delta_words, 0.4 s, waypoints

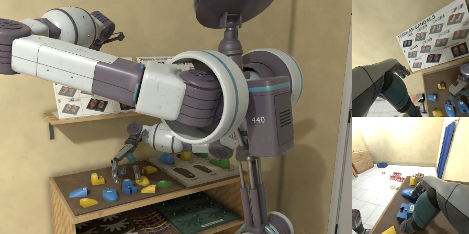R -224 621 1464, 29 83 -48, -85 0 -52, 54, tips 22 8 153, 21 109 155, 9 54 92. L -348 168 1349, 0 100 0, 77 0 -64, 119, tips 22 14 152, 30 -130 154, 6 -130 154. Camera 688, 0 22 98, 100 0 0

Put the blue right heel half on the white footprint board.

R down 29 tipaway 1 close 23t500516500i500483500m500501499 L right 0
